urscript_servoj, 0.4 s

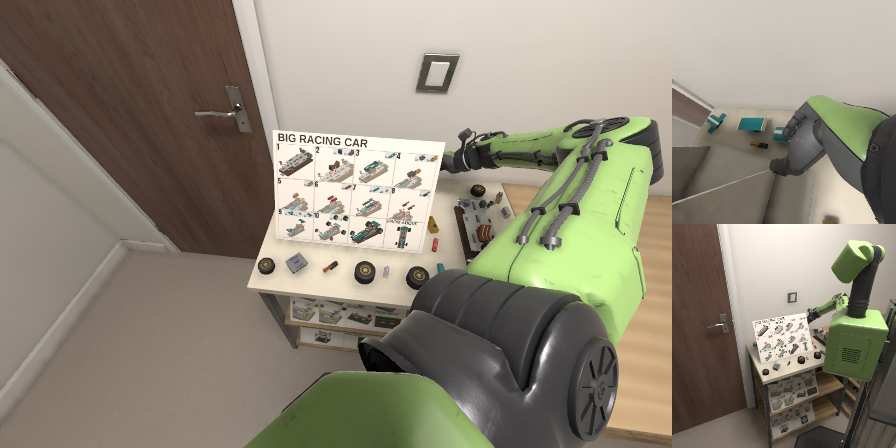R joints -44 93 62 41 162, 426 -584 97, 32 73 -61, 74 -59 -32, 27, tips 15 18 125, 15 76 125, 6 44 74, -10 40 66. Torso joints 662. Base. Head -38 52. Camera 109 -47 610, 48 -38 -79, -61 -79 0
servoj([-0.7593, 1.6177, 1.0784, 0.7213, 2.8206])
rq_move(183)
set_thumb([0.015, 0.018, 0.125])
set_index([0.015, 0.076, 0.125])
set_middle([0.006, 0.044, 0.074])
set_ring([-0.010, 0.040, 0.066])
set_torso([0.662])
set_base([0.000, 0.000, 0.0000])
set_head([-0.6619, 0.9087])

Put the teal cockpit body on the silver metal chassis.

servoj([-0.7577, 1.6207, 1.0754, 0.7271, 2.8235])
set_torso([0.650])
set_base([0.000, 0.000, -0.0003])
